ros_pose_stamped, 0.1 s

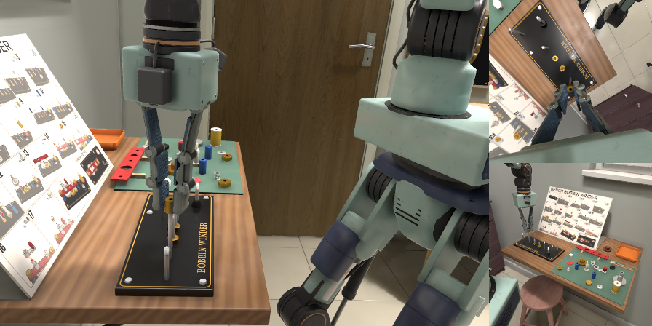R 535 35 908, 0 0 -100, -71 71 0, 15. Base. Camera 689 492 1137, -46 -81 -35, -88 47 7
pose: {position: {x: 0.5345, y: 0.0348, z: 0.9075}, orientation: {x: 0.383, y: -0.924, z: 0.000, w: 0.001}}
gripper: {position: 0.0153}
base: {forward: 0.0000, left: 0.0000, turn_left: 0.000}

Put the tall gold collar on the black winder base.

pose: {position: {x: 0.5345, y: 0.0349, z: 0.9005}, orientation: {x: 0.382, y: -0.924, z: 0.000, w: 0.000}}
gripper: {position: 0.0115}
base: {forward: 0.0000, left: 0.0002, turn_left: 0.000}
